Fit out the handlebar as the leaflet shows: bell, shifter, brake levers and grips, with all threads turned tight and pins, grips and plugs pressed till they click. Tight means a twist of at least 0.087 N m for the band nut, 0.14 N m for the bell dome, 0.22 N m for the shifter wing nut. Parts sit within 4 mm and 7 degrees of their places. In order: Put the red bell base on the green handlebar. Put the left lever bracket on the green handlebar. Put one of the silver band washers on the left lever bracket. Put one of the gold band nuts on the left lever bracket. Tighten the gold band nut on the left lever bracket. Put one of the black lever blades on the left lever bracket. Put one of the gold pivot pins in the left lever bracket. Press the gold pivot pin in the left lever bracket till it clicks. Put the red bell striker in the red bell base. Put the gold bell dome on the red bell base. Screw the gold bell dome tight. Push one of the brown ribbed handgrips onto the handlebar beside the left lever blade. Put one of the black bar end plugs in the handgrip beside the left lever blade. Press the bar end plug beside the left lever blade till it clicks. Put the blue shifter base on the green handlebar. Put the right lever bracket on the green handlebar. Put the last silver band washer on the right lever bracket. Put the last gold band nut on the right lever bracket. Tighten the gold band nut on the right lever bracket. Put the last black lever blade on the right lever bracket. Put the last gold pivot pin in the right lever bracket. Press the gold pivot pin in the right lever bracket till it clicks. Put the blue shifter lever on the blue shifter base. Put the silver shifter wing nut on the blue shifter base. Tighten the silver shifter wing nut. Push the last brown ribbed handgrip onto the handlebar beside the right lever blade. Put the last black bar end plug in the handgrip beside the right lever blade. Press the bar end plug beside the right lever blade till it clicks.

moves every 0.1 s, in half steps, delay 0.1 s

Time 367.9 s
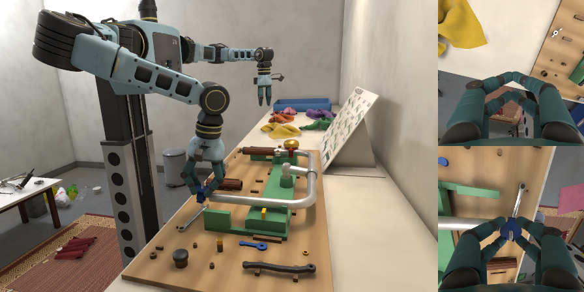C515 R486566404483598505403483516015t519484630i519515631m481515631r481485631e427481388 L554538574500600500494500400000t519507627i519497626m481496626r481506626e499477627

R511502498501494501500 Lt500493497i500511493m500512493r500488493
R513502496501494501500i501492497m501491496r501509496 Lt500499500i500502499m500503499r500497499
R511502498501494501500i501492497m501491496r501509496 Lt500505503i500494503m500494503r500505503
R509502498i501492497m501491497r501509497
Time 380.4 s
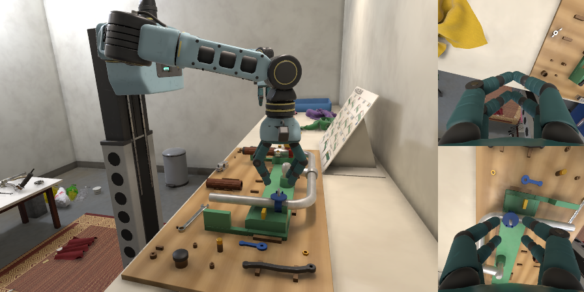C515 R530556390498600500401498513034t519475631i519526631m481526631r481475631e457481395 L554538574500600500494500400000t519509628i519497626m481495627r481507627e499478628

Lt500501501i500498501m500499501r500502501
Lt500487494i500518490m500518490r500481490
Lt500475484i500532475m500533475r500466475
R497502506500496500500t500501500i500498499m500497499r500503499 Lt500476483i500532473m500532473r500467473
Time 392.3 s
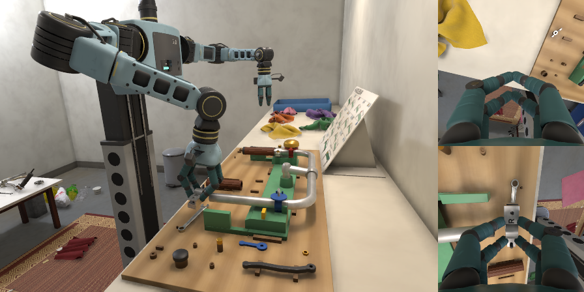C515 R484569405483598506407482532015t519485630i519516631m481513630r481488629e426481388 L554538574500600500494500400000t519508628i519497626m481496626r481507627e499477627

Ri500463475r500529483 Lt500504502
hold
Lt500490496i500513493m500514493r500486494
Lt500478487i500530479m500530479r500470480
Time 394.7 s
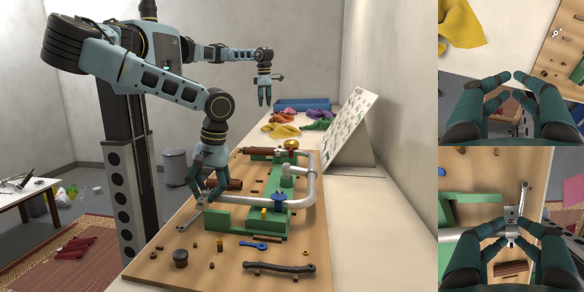C515 R489570404484598506406483530015t519485630i519516630m481513630r481488629e430482388 L554538574500600500494500400003t519512630i519492628m481491629r481510629e499477627

R500502500496500487500 Lt500474482i500534471m500535470r500465470
R500502500495500486500 Lt500482489i500525481m500526480r500474480
R500502500495500486500 Lt500488493i500517488m500518487r500481487
R500502500495500486500i500463474 Lt500494497i500509495m500510494r500490494
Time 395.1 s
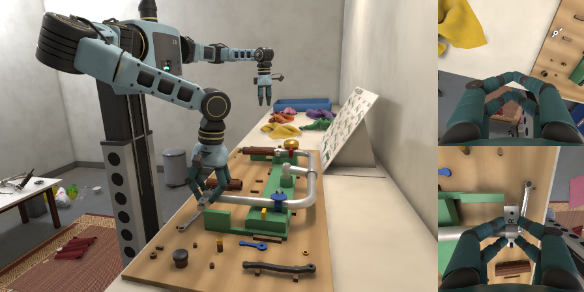C515 R490570403490599504405489530015t519485630i519516630m481513630r481488629e428482388 L554538574500600500494500400000t519507628i519498625m481496626r481506627e499477627

R501500499495500486500 Lt500500501i500500501m500501499r500499499
R500500500496500487500 Lt500504502i500494503m500494502r500505502
hold
R500502500 Lt500502501m500497502
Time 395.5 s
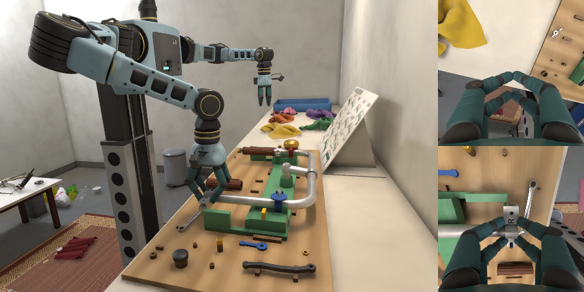C515 R490570403497600501405497530015t519484630i519516630m481513630r481488630e424481388 L554538574500600500494500400000t519510629i519495627m481494627r481508627e499477627

Lt500488494i500516491m500517491r500483491
Lt500476486i500532477m500532477r500468477
Lt500474482i500534470m500534470r500466471
Lt500482488i500525480m500526480r500474480
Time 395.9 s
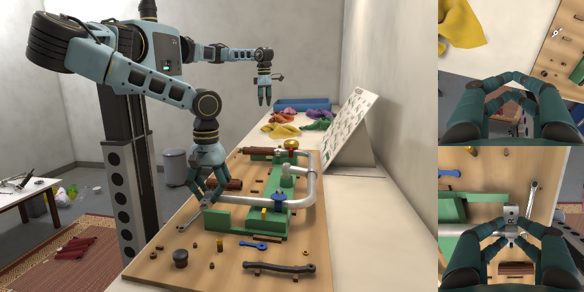C515 R490570403499600501405499530015t519484630i519516630m481513630r481488630e424481388 L554538574500600500494500400000t519507628i519497626m481496626r481506627e499477627

Lt500488493i500517488m500518488r500482488
Lt500494497i500509495m500510495r500490495
Lt500500501i500499500m500501500r500499500
Lt500504503i500493503m500494503r500506503
Lm500495502r500505502
Lt500502501i500496502
Lt500488494i500517491m500517491r500483491
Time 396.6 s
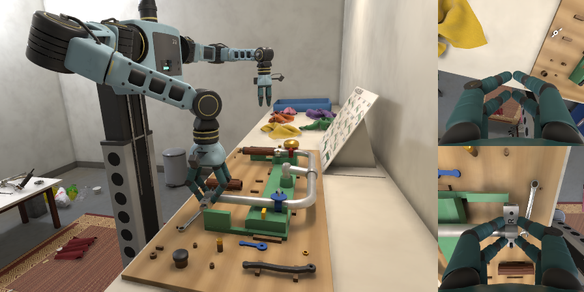C515 R490570403499600501405499530015t519484630i519516630m481513630r481488630e424481388 L554538574500600500494500400002t519511630i519493628m481492628r481510628e499477627

Lt500476484i500532476m500533476r500467476
Lt500474482i500534470m500535470r500465471
Rr500529484 Lt500482488i500525480m500526480r500473480
Lt500488493i500517488m500518487r500481488
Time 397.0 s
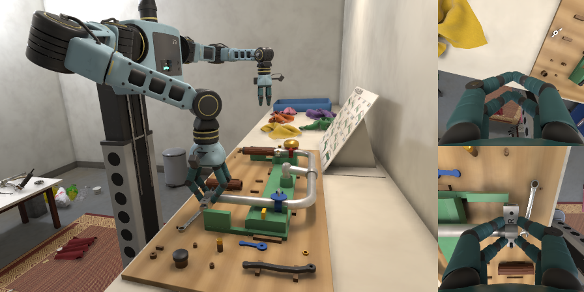C515 R490570403499600501405499530015t519484630i519516630m481513630r481488630e424481388 L554538574500600500494500400000t519507628i519498625m481496626r481506626e499477627

R500500500 Lt500494497i500509495m500510494r500490494
R506500497 Lt500500501i500500501m500501500r500499500
R516500494 Lt500504502i500494503m500495502r500506502
R530500489 Li500494503
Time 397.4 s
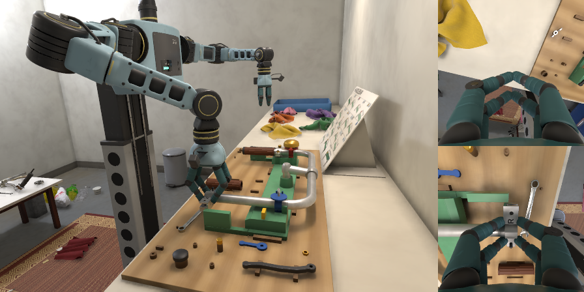C515 R491570403499600501405499530015t519484630i519515630m481513630r481487630e424481388 L554538574500600500494500400000t519508628i519497626m481495627r481507627e499477627

R545500484499500499500e540498499 Lt500502501i500496502r500503502
R556500481 Lt500488494i500516491m500516491r500483491
R568498476 Lt500476485i500532476m500532477r500467477
R568500476i500465479r500532478 Lt500475482i500534470m500534471r500465471
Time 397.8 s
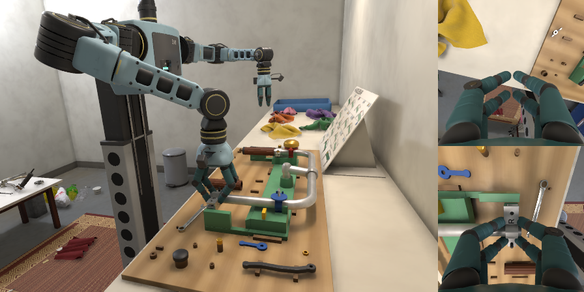C515 R496570401499600501405499530015t519485630i519516630m481514630r481488630e429482388 L553538574500600500494500400000t519509629i519495627m481494627r481508628e499477627

R566500477 Lt500482488i500526480m500526480r500473480
R562498479 Lt500488494i500518488m500518488r500481488
R556498481 Lt500494497i500509494m500510494r500490494
R549498482 Lt500500501i500501500m500501500r500499500
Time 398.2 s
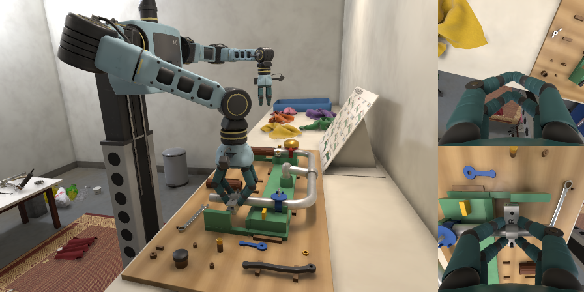C515 R507570397499600501405499530015t519485630i519516630m481514630r481488630e439483389 L554538574500600500494500400000t519507627i519497626m481496626r481506627e499477628

R542498486 Lt500505503i500494503m500494503r500505503
R530500489 Lt500504502
R520500492 Lr500503501
Lt500488493i500516490m500517490r500483490
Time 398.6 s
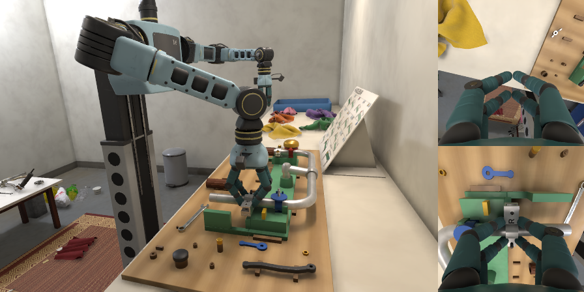C515 R515570395499600501405499530015t519485630i519516630m481514630r481488630e445484391 L554538574500600500494500400002t519511630i519493628m481492628r481510629e499477628

Lt500476485i500532476m500533476r500467476
Lt500474482i500534470m500535470r500465470
Lt500482489i500525481m500526480r500474480
Lt500488494i500517489m500518488r500481488
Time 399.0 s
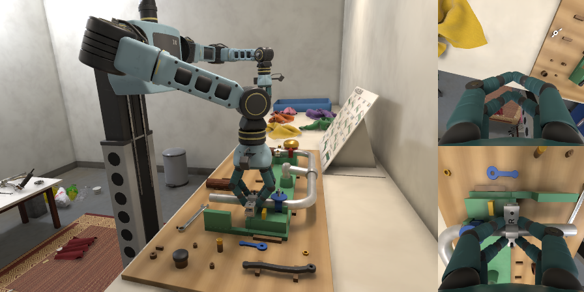C515 R516570394500600500405499530015t519485630i519516630m481514630r481488630e446484391 L554538574500600500494500400000t519507627i519497625m481496626r481506627e499477628

Lt500494497i500509495m500510494r500490494
Rt500518492i500472486m500474486r500525486 Lt500500501i500500501m500501500r500499500
Rt500506498i500490496m500490496r500509496 Lt500505502i500494503m500494502r500505502
Rt500499500i500501500m500501500r500499500 Lt500504502m500495502r500505502
Rt500497500i500503500m500503500r500497500 Lr500503502
Rt500497500i500503500m500503500r500497500 Lt500489495i500515492m500515492r500485492
Lt500477486i500531478m500531478r500468478
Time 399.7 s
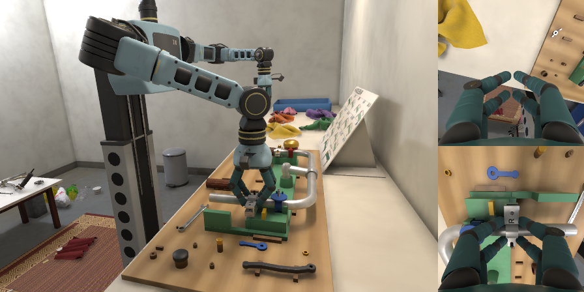C515 R516570394500600500405500530020t519483630i519519631m481516631r481486630e446484391 L554538574500600500494500400004t519512630i519492628m481491628r481511629e499477628

Rm500502500r500498500 Lt500474482i500534470m500535470r500465470
Rt500499500m500503500r500495500 Lt500481488i500526479m500527479r500473479
Rt500498500 Lt500487493i500518487m500519487r500481487
R497500500496500490500t500498501r500496501 Lt500493497i500510494m500511494r500489494
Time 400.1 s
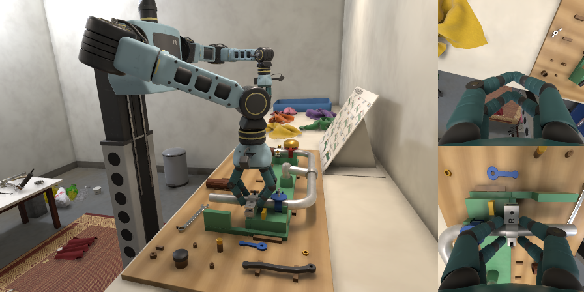C515 R516570394500600500405500530024t519481630i519521631m481519631r481483630e446484391 L554538574500600500494500400000t519507627i519498625m481496626r481506627e499477628

R494498500493500477500m500502501 Lt500499500i500501499m500502499r500498499
R490496501484502455500 Lt500505503i500494503m500494503r500505503
R486494502477502437500i500501500m500501500r500499500 Lt500504502r500505502
R486492505476502427500
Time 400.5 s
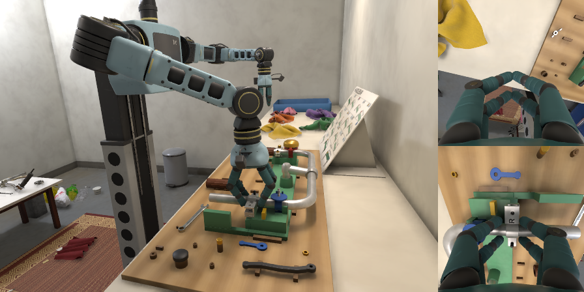C515 R516569394510599496405510530026t519479631i519521631m481521631r481479631e441483389 L554538574500600500494500400000t519509629i519495626m481494627r481508628e499477628

R490492504479502430500 Lt500489494i500515492m500515492r500485492
R500494503485500446500 Lt500477486i500531478m500531477r500468478
R508498500492498464500 Lt500474482i500534470m500535469r500464470
R516500496495498480500 Lt500481488i500526479m500527479r500473479
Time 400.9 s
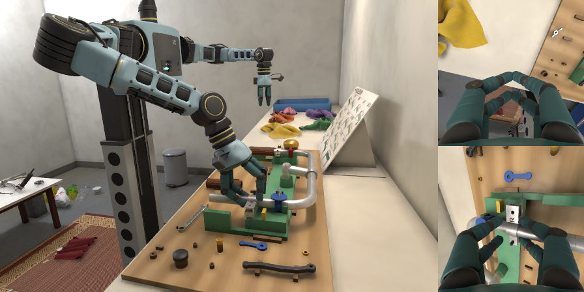C515 R515568394544588484416547528027t519479631i519522631m481522631r481479631e426483388 L553538574500600500494500400000t519507628i519497626m481496627r481506627e499477628

R517500495m500500501 Lt500487493i500518487m500519487r500481487
R513496496 Lt500493497i500510494m500511494r500489494
R506492497 Lt500499500i500501499m500502499r500498499
R499480501501500501500 Lt500505503i500494503m500494503r500505503
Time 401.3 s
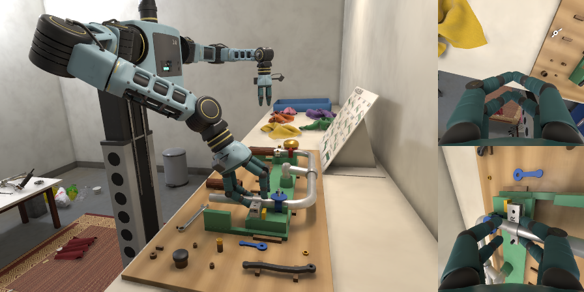C515 R518567394551584483420554527027t519479631i519522631m481522631r481479631e425483388 L554538574500600500494500400000t519507628i519497626m481496626r481506627e499477627

R493468501502500509500 Lt500504502
R494458500507502526500
R500456500514500544500m500500499 Lt500489495i500515492m500515492r500485492
R506458500523500563500e576484501 Lt500477486i500531478m500532477r500469477
